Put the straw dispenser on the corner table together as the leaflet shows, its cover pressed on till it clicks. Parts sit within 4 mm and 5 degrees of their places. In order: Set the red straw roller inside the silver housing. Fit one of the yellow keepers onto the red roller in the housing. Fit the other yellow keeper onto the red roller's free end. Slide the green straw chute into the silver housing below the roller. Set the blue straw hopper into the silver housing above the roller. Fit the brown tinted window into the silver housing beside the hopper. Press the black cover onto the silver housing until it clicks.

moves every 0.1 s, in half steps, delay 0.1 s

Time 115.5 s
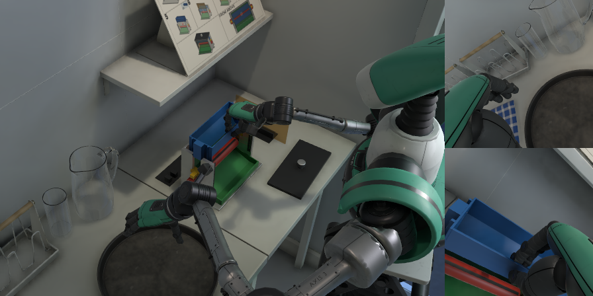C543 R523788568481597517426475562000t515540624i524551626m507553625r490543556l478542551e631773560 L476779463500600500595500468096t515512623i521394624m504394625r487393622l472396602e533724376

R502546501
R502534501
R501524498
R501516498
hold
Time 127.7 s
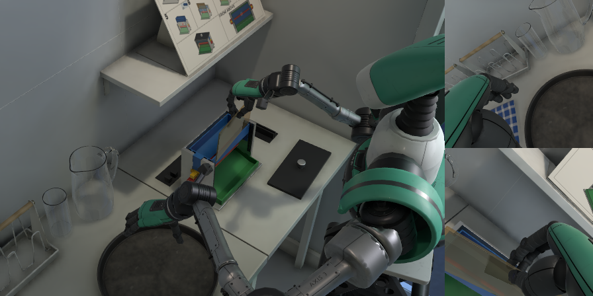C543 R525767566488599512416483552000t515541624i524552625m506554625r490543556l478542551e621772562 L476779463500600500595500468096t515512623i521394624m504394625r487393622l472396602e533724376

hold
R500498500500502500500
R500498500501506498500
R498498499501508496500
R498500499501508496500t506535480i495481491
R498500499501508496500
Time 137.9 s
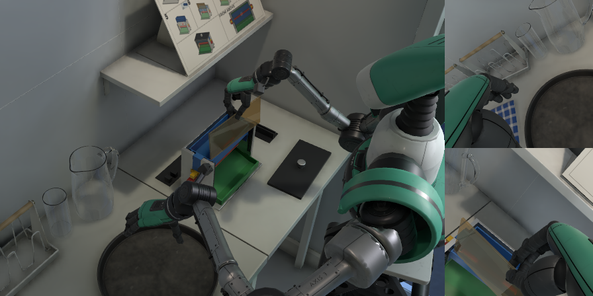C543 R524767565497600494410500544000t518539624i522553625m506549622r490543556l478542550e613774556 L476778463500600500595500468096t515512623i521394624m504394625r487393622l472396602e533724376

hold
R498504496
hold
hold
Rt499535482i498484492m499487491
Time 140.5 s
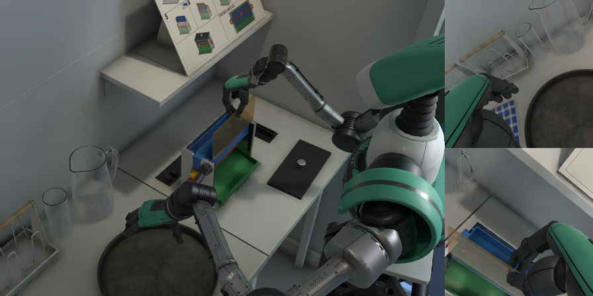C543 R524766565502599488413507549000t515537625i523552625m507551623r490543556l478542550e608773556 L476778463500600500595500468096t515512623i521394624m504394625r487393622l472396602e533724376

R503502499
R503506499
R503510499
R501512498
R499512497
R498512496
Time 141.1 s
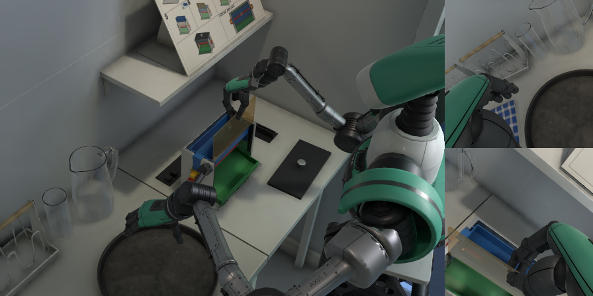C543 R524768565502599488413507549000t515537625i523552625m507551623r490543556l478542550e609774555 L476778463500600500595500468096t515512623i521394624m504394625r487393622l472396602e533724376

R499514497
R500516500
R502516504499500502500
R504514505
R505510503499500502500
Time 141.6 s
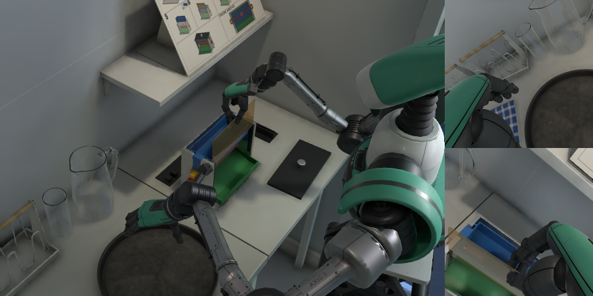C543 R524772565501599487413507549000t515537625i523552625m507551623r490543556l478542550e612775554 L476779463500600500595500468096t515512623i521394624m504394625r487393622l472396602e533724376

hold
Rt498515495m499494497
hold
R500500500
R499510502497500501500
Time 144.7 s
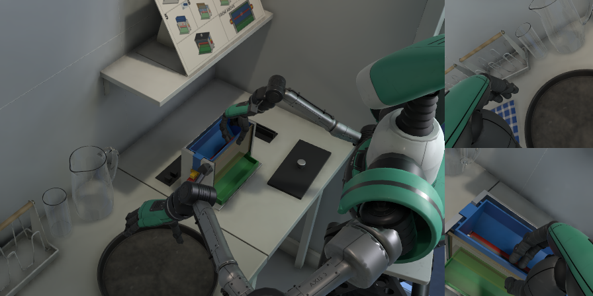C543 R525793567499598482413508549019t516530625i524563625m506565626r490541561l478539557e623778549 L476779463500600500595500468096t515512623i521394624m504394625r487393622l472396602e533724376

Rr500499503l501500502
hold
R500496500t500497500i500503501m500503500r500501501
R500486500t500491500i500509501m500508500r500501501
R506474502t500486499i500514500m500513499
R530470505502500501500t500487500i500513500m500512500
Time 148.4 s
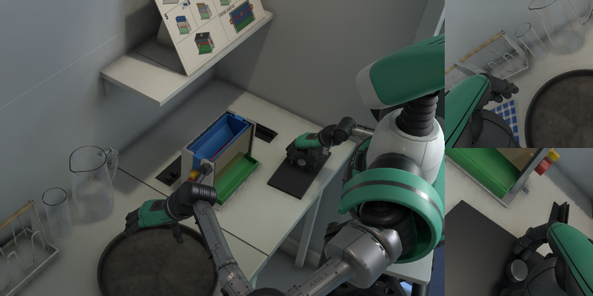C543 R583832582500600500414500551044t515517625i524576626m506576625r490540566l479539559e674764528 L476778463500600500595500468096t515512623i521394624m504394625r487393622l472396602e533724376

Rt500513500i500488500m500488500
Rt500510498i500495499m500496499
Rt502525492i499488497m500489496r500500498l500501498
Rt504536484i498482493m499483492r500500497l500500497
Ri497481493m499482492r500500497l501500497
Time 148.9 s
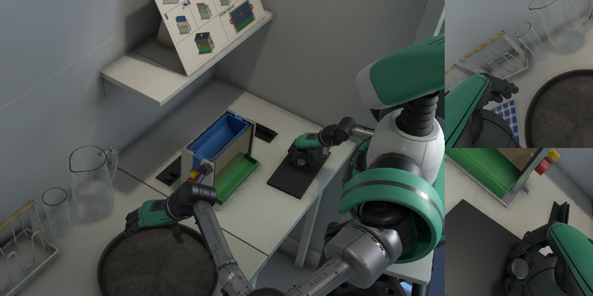C543 R583832582500600500414500551020t516530624i524565625m506565625r490540564l479539558e674764528 L476778463500600500595500468096t515512623i521394624m504394625r487393622l472396602e533725376

Rt503531487i497482494r500500497l501500497
Rt503528488i497483494m500484493r500500497
Rt502525490i498485495m500485494r500500497l500500498
Rt502522492i498488496m500488496r500500497l500500498
Rt501519494i498489497m499490497l500501498
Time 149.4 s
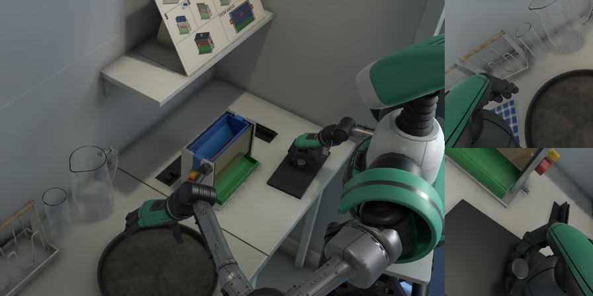C543 R582832582500600500414500551020t516530624i524564625m506565625r491540559l479539554e674764528 L476778463500600500595500468096t515512623i521394624m504394625r487393622l472396602e533724376

R500496500t501516495i498491497m500491497r500501498l500501498
R500486500t501514496
R497468501t501513496i499492498m500492497r499501499l500501499
R488442504498498499500t501514496r499501499l500501499
R474418507496496499500t501515496
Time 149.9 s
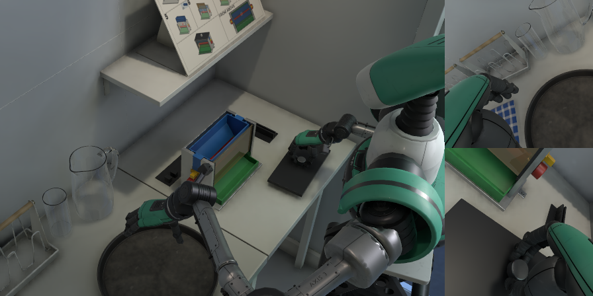C543 R582828582500600500414500551021t515529624i524564625m506565625r490541557l479541552e675763528 L476778463500600500595500468096t515512623i521394624m504394625r487393622l472396602e533725376

R460406510494494498500r500501499l500501499
R455404511493494500500r500502499
R450404510493494500500
R445404507492496497500t501514496i498493498m500493497
R438408503494496498500
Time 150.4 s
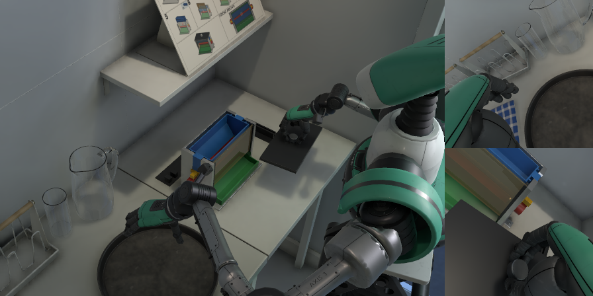C543 R571803584501600495412503547021t515529624i524564625m506565625r490543556l478542551e671764540 L476778463500600500595500468096t515512623i521394624m504394625r487393622l472396602e533724376

R435412498496498499500
R427422490498502499500
R418430482500504500500
R409446478502506501500 L500500500
R401460476503506502500
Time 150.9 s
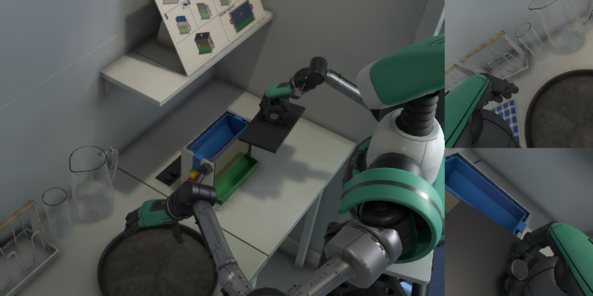C543 R552783582502600493412505548021t515529624i524564625m506565625r490543556l478542551e652768559 L476778463500600500595500468096t515512623i521394624m504394625r487393622l472396602e533724376

R397476475506506502500
R395488474508506503500
R395500474507506504500
R398510473507504504500
R412518478507504504500
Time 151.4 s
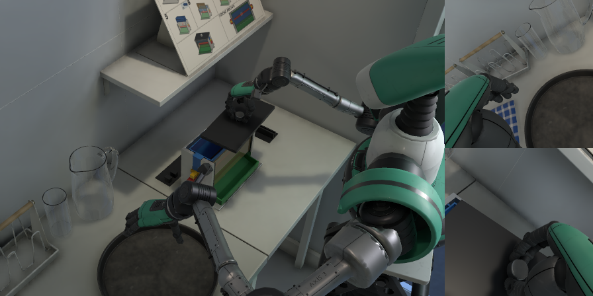C543 R523780575501600498415501553021t515529624i524564625m506565625r490543556l478542551e620768567 L476779463500600500595500468096t515512623i521394624m504394625r487393622l472396602e533725376

R433526482507504504500
R462528489
R483524493
R496514499
hold
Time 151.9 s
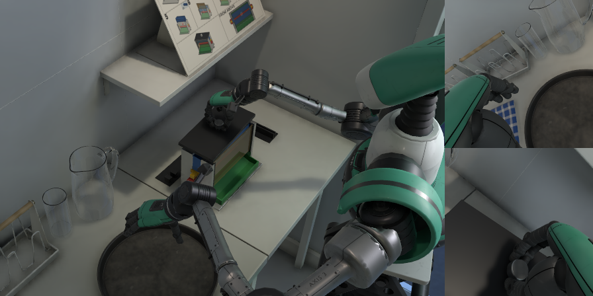C543 R513785573499600501417498555021t515529624i524564625m506565625r490543556l478542551e613769564 L476779463500600500595500468096t515512623i521394624m504394625r487393622l472396602e533725376

hold
hold
R501500498498502499500
R504502498497504498500
R504502498496504495500
R507504497496504495500
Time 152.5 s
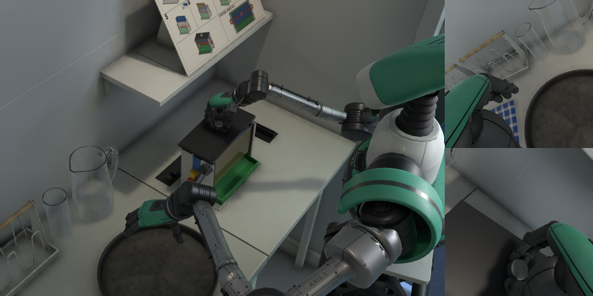C543 R513786573500600500417500556021t515529624i524564625m506565625r490543556l478542551e613770564 L476779463500600500595500468096t515512623i521394624m504394625r487393622l472396602e533725376

R504504498496504495500
R504504498497504498500
R503500499498502499500
hold
hold
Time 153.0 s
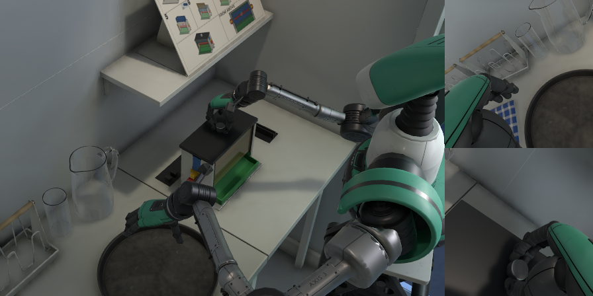C543 R515787572503600497419504559021t515529624i524564625m506565625r490543556l478542551e613770563 L476779463500600500595500468096t515512623i521394624m504394625r487393622l472396602e533725376

hold
hold
R502502501499502502500
R501504503501502503500
R500508500
R500510500
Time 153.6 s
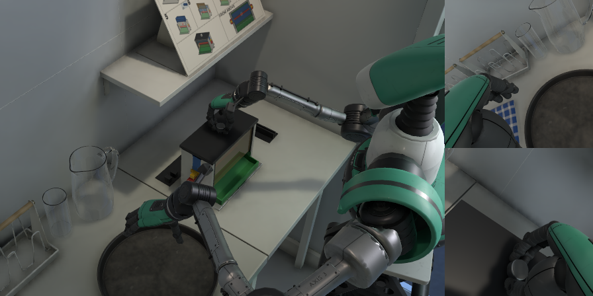C543 R514788573502600497420503559021t515529624i524564625m506565625r490543556l478542551e613770563 L476779463500600500595500468096t515512623i521394624m504394625r487393622l472396602e533725376

R500510500
R502510501
R500510500
R500510500
R500510500
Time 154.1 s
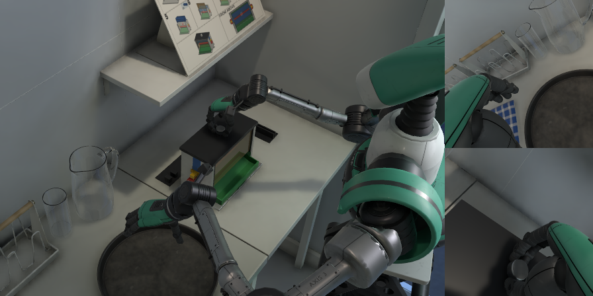C543 R514791573502600497420503559021t515528624i523564625m506564625r490543556l478542551e614771563 L476779463500600500595500468096t515512623i521394624m504394625r487393622l472396602e533725376

R500514500t502516496
R500518500t502516495m500493497
R502522501t502517495i499492498
R502528501
R500532500t502521493m499492497
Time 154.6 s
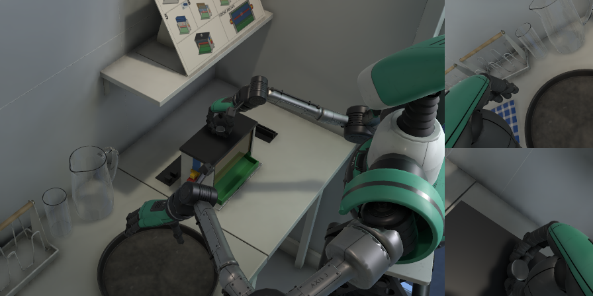C543 R514791573500600498420502559021t515528624i523563625m506564624r490543556l478542551e615771562 L476778463500600500595500468096t515512623i521394624m504394625r487393622l472396602e533724376

R498502503500500500500t502522493i499491497m499491497
R499500502499500497500t502523493
Ri498490497m500490496
hold
hold
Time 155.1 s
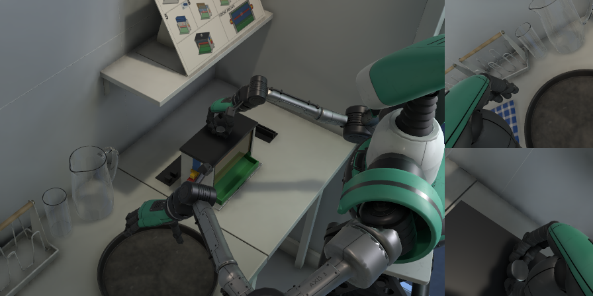C543 R514791573501600497420503559020t515528624i524562625m506563624r490543556l478542551e614771562 L476779463501600500595499468096t515512623i521394624m504394625r487393622l472396602e533725376

hold
R500496500
R500494500t502521494i499492498m500492497
R500490500t502519494m500492497
R500488500500500500500t501518495i499493498
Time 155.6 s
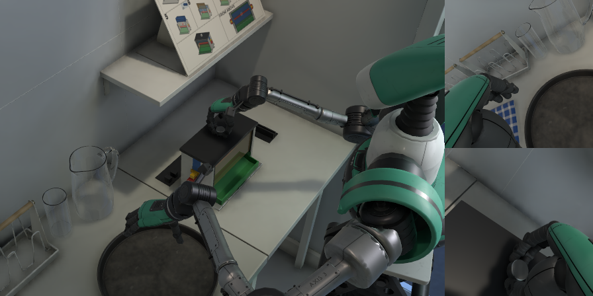C543 R515791573502600497420503559020t515528624i523563625m506564625r490543556l478542551e614771562 L476779463500600500595500468096t515512623i521394624m504394625r487393622l472396602e533725376

Rt501516495m500493497
Rt501514496i499494498m500494498
Rt501513496
Rt501513497i499495499
R500492500t500509498i499496499m500496498
R500496500t500503499i500499499m500499499
R500500500t500500499i500501500m500501500
Rt500499500i500502500m500502500
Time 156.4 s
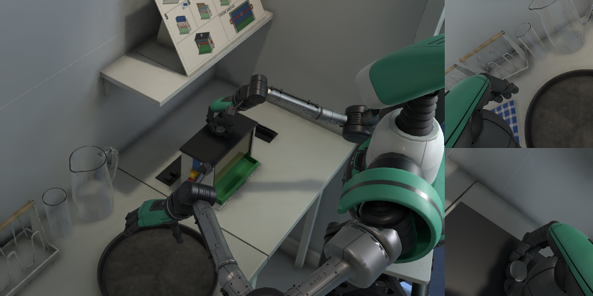C543 R514790573501600498420503559023t515526625i524564625m506564625r490543556l478542551e614771562 L476778463500600500595500468096t515512623i521394624m504394625r487393622l472396602e533724376

Rt500499500i500502500m500502500
Rt500498500i500503500m500503500
Rt500496500i500506500m500505500r500499501l500499501
Rt500491500i500511500m500510500r500499502
Rr500498506l501498505
Rr500499504l501499503
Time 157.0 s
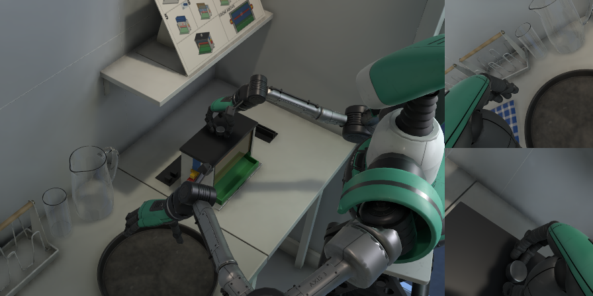C543 R514790573502600497420503559040t515519625i524574625m506574625r490542557l478541552e614771562 L476779463500600500595500468096t515512623i521394624m504394625r487393622l472396602e533725376

R503502499m500502500r500499507l501499506
hold
Rr500499503l500499504
R500498500r500500501
Rr500500501
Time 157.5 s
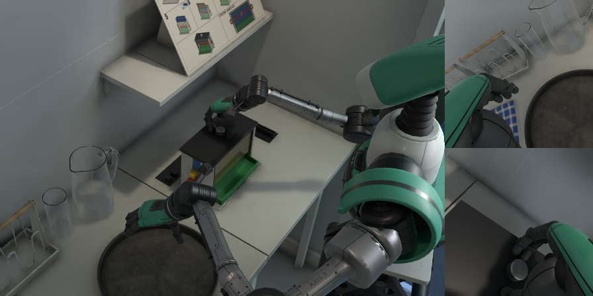C543 R515791573502600497420503559046t515516625i524577625m506577625r490540565l479539559e614771562 L476779463500600500595500468096t515512623i521394624m504394625r487393622l472396602e533725376

R500492500
R500478500
R505460496
R515444488
R536440474
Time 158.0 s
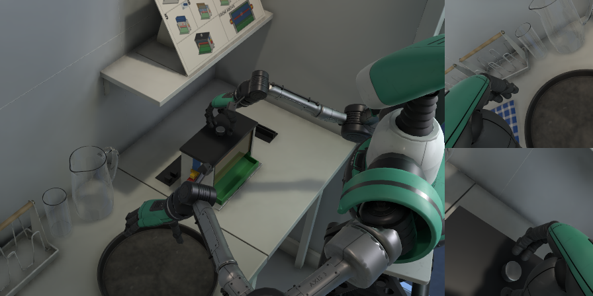C543 R515785572501600497420503559047t515516625i524577625m506577625r490540566l478539560e613770563 L476779463500600500595500468096t515512623i521394624m504394625r487393622l472396602e533725376

R563450455
R578464446
R575472449498500499500
R557480461
R536488474
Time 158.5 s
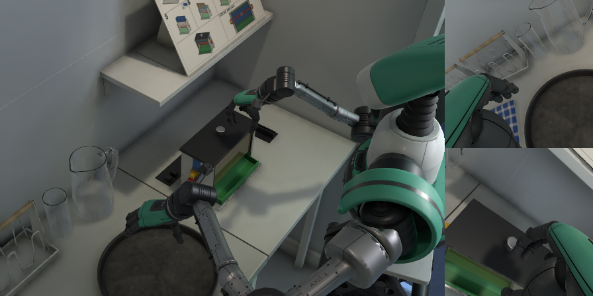C543 R532774561501600498420502559047t515516625i524577625m506577625r490540566l478539560e620771563 L476778463500600500595500468096t515512623i521394624m504394625r487393622l472396602e533725376

R519494486
hold
R501498498
hold
hold
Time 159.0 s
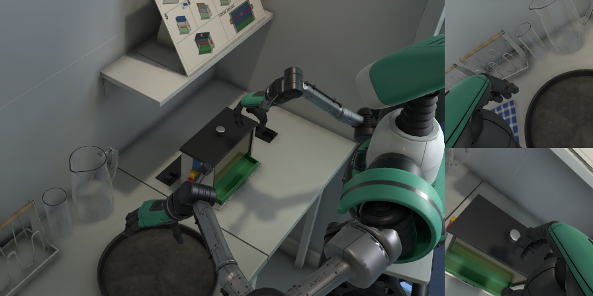C543 R535773558502600497420503559047t515516625i524577625m506577625r490540566l478539560e623772562 L476779463500600500595500468096t515512623i521394624m504394625r487393622l472396602e533725376

hold
hold
hold
hold
hold
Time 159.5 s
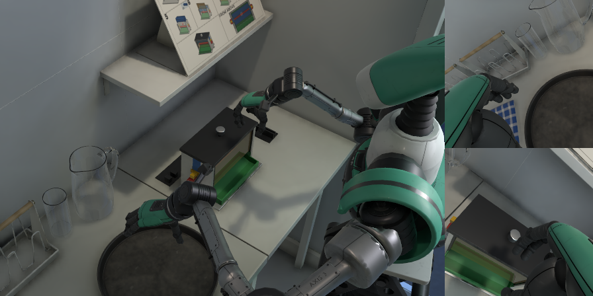C543 R535773558502600497420503559047t515516625i524577625m506577625r490540566l478539560e623772562 L476779463500600500595500468096t515512623i521394624m504394625r487393622l472396602e533725376

hold
hold
hold
hold
hold
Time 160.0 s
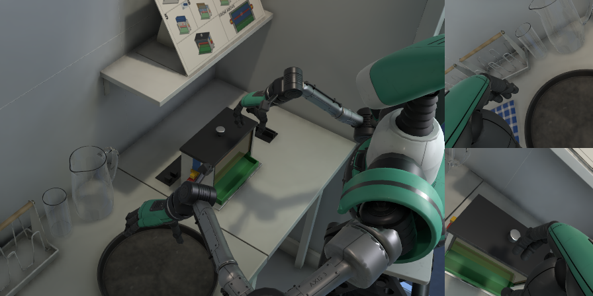C543 R535773558502600497420503559047t515516625i524577625m506577625r490540566l478539560e623772562 L476779463500600500595500468096t515512623i521394624m504394625r487393622l472396602e533725376

done
